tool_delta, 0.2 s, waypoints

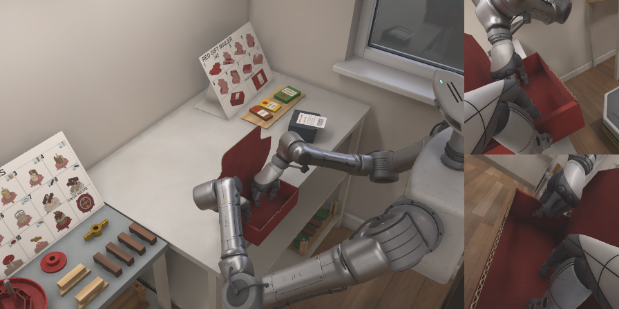R 130 1238 1219, 0 100 -1, -86 -1 -51, 24, tips 14 23 134, 16 78 135, 7 47 80, -11 44 71. L 48 1212 1074, 15 98 -12, -59 -1 -80, 0, tips 16 -38 133, 18 -58 133, 7 -50 66, -11 -47 60. Base. Camera 1257, 1 64 77, 100 -1 0

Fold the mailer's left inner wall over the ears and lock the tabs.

R491510496500501499501t500500500i501501500m500500500r500500500 L490503501500503499499t502474490i503518492m500501503r500500501 B500500500
